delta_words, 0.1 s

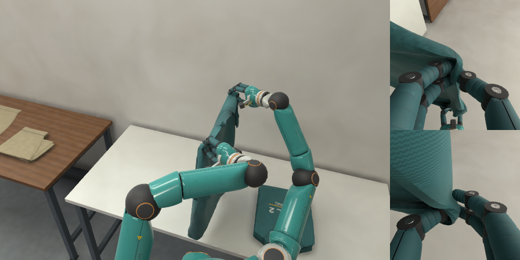R 172 641 1124, -59 29 75, -33 -94 10, 0, tips 0 -8 146, 12 4 148, -12 4 147. L 50 644 788, -51 25 82, -30 -95 10, 0, tips 0 4 147, 12 -7 147, -12 -6 148. Base. Camera 1319, 1 60 80, 100 -2 0

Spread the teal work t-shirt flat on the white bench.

R left 7 down 15 away 2 tipright 1t500518491i500484492m500488495 L left 7 down 14 away 1 tipnear 1 ccw 1 tipright 1t500482491i500514494m500516492 B500500500
